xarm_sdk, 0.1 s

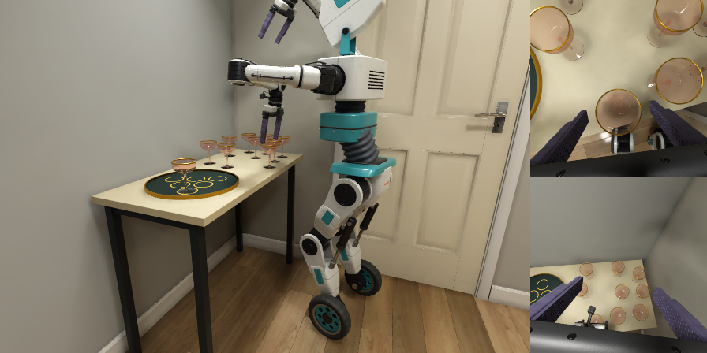R 458 59 1384, 59 7 -80, 7 -100 -4, 128. L 384 150 904, 17 3 -98, 15 -99 0, 112. Base. Camera -525 1229 1114, 63 -73 -28, -76 -66 0
right.set_servo_cartesian([457.6, 59.3, 1384.3, -177.3, -36.4, 2.5])
right.set_gripper_position(850)
left.set_servo_cartesian([383.9, 149.5, 904.3, 179.9, -10.1, 8.8])
left.set_gripper_position(742)
base.move(0.0, 0.0, 0.0)

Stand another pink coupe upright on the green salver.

left.set_servo_cartesian([384.1, 150.5, 877.3, 179.9, -10.1, 8.8])
base.move(0.1, 0.0, 0.0)
